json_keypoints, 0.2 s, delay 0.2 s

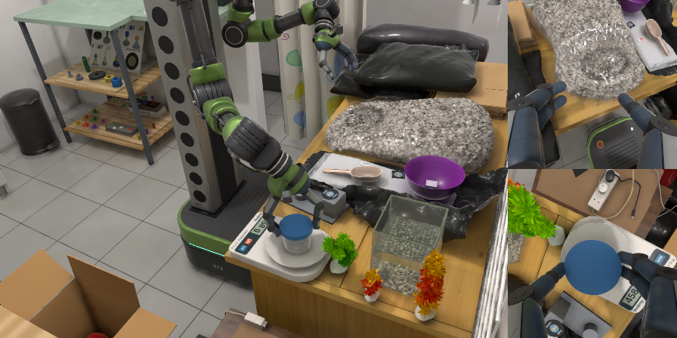R 532 -548 786, 18 -16 -97, -86 -50 -7, 69, tips 0 -44 145, 12 42 143, -12 42 144. L 392 140 851, 61 -29 -74, -43 -90 0, 75, tips 0 47 146, 12 -45 147, -12 -45 147. Base. Camera 880 -1224 1504, -44 68 -58, 87 48 -10
{"right": {"points": [510.9, -529.3, 902.7, 570.5, -526.1, 789.5, 493.5, -570.6, 782.8], "thumb": [0.0, -44.3, 144.5], "index": [11.5, 41.9, 143.0], "middle": [-11.5, 41.9, 144.3]}, "left": {"points": [319.4, 174.1, 939.6, 371.9, 96.9, 850.5, 412.4, 182.8, 850.5], "thumb": [0.0, 46.7, 145.6], "index": [11.5, -45.4, 146.7], "middle": [-11.5, -45.3, 146.8]}, "base": [0.0, 0.0, 0.000]}

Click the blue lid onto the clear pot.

{"right": {"points": [511.2, -529.6, 901.2, 575.1, -523.5, 788.1, 488.7, -573.4, 780.9], "thumb": [0.0, -51.1, 146.0], "index": [11.5, 48.6, 146.6], "middle": [-11.5, 48.3, 146.6]}, "left": {"points": [319.5, 173.8, 939.7, 371.9, 96.4, 850.6, 412.5, 182.7, 850.6], "thumb": [0.0, 46.2, 145.6], "index": [11.5, -45.4, 146.3], "middle": [-11.5, -45.6, 146.8]}}
